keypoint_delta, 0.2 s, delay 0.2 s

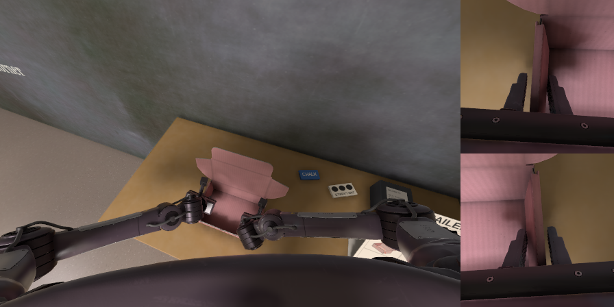R 121 760 214, 30 84 45, 93 -14 -35, 27. L -105 762 303, 7 84 54, 93 14 -35, 27. Base. Camera 803, 0 82 57, 100 0 0

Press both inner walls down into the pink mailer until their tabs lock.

R500502501504500497495501501 L500501500496499501504500498 B500500500
